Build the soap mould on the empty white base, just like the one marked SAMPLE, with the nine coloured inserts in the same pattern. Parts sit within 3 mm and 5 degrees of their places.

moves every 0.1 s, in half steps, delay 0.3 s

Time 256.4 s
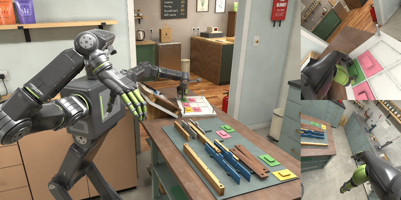C521 R480571412501600501591500459096t515488623i521606624m504606625r487607622l472604602e405567388 L560662672500600499504499400038t515481625i524428625m506428625r490458556l478458551e486595637

Li500492500r500501504l501502503
Lt500502500i500493500m500496500l500501502
Li500497500r500501506l501501505
Li500501500
Lr500500504l500500503
Lr500500502l500500502
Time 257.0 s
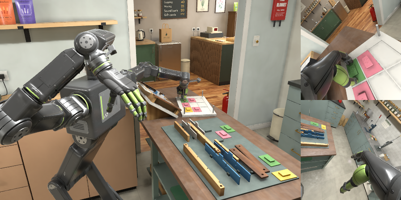C521 R480571412501600501591500459096t515488623i521606624m504606625r487607622l472604602e405567388 L560662672500600499504499400051t515486625i524419625m506421625r490459560l478460554e486595637

Lr500500502
hold
L499492497m500499500l501500501
L499480494500502500500e493508500
L504472479500506500500
L512470450500512500500
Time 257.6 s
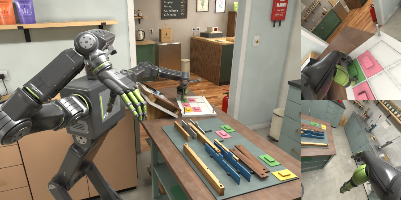C521 R480571412501600501591500459096t515488623i521606624m504606625r487607622l472604602e405567388 L560662672500600499504499400050t515486625i524420625m506420625r490460566l479461559e486595637

L520472427500520500500t500501500
L524480410500526500500i500499500
L527490401500528500500
L530496397500528500500
L530496397498528499500
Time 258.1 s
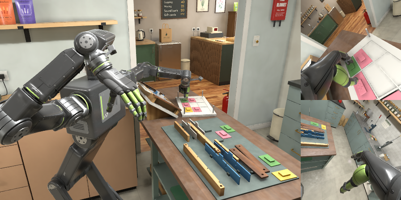C521 R480571412501600501591500459096t515488623i521606624m504606625r487607622l472604602e405567388 L564655658500600499489499401051t515486625i524420625m506420625r490460566l479461559e485595638

L529496399498530499500
L529498399500530500500
L529498399500528500500
L529498399500528500500
L529498399500530500500
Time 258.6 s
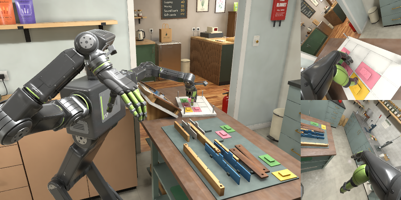C521 R480571412501600501591500459096t515488623i521606624m504606625r487607622l472604602e405567388 L572655630500600499462499407052t515487625i524420625m506420625r490460566l479461559e492594635

L527498398498530499500
Re500500500 L526496400497528501500e546488470
L527496401499528502500
L529496399500528500500
L526500400498530499500
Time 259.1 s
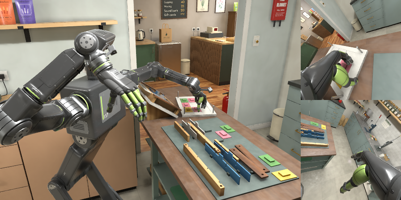C521 R480571412500600501591500459096t515488623i521606624m504606625r487607622l472604602e405567388 L580655602500600499438499421052t515487625i524420625m506420625r490460566l479461559e504592628

L527498401498530499500
L527496401500528500500
L526496400500528500500e548492446
L526498400498530499500e544490445
L527500401498528499500
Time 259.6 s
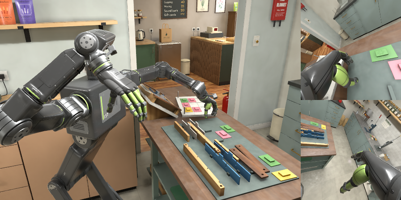C521 R480571412500600501591500459096t515488623i521606624m504606625r487607622l472604602e405567388 L589655572499600499418499443052t515487625i524420625m506420625r490460566l479461559e518591616

L527502405498528499500
L524506413499526497500
L516510432501520498500
L508512459500512500500
L504512483
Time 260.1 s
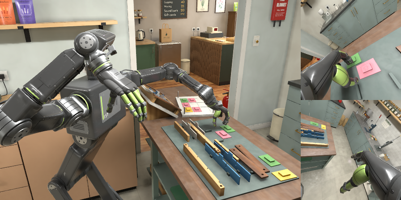C521 R480571412501600501591500459096t515488623i521606624m504606625r487607622l472604602e405567388 L596656548499600499407499464052t515487625i524420625m506420625r490460566l479461559e529590600

L501506496
hold
hold
hold
hold
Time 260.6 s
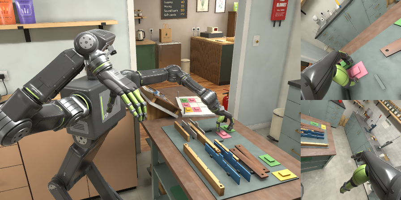C521 R480571412501600501591500459096t515488623i521606624m504606625r487607622l472604602e405567388 L598659542499600499405499469052t515487625i524420625m506420625r490460566l479461559e531591596

hold
hold
L497498505
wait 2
L499498502
hold
Lt500495500i500505500m500505500
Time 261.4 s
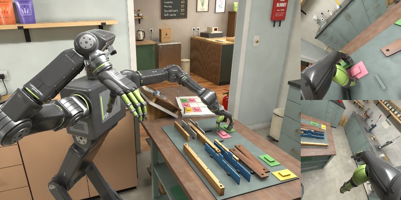C521 R480571412501600501591500459096t515488623i521606624m504606625r487607622l472604602e405567388 L598659542499600499405499469052t515487625i524420625m506420625r490460566l479461559e531591596

L497504501
L497510501498502499500t500495500i500505500m500505500
L499514502t500496500i500504500m500504500
L499516502i500502500m500502500
Lt500489498i499506499m500505499r500500498l500500498
Lt500498500i500502500m500502500r501500500l500501500
Li501500500m500501500r500500501l500500501
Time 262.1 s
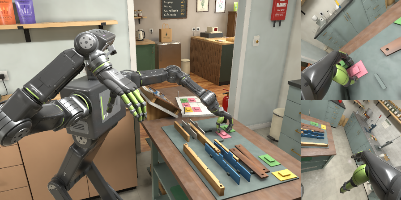C521 R480571412501600501591500459096t515488623i521606624m504606625r487607622l472604602e405567388 L598662542500600498405499470039t515480625i524426625m506426625r490460566l479461559e531593597

L497498501i500498501m500499501r500500501l500500501
Lt500502500i500499500m500499500
L499502502
L499504502
L497506501e504498493
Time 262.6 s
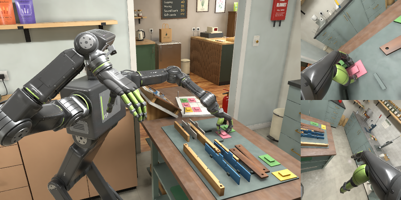C521 R480571412501600501591500459096t515488623i521606624m504606625r487607622l472604602e405567388 L598663542500600498405499470035t515478624i524428625m506428625r490460566l479461560e531593596

L497506501501500498500
L499506502
L497508501
L497498501m500499501
hold
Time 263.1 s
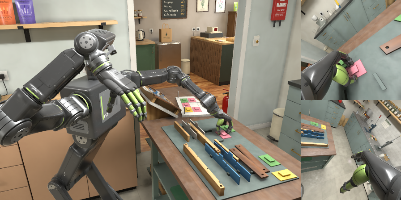C521 R480571412501600501591500459096t515488623i521606624m504606625r487607622l472604602e405567388 L598664542501600499405500470035t515479624i524428625m506429624r490460566l479461560e531593596

L499498502
Lm500499501
hold
hold
Lt500495500i500505500m500505500
hold
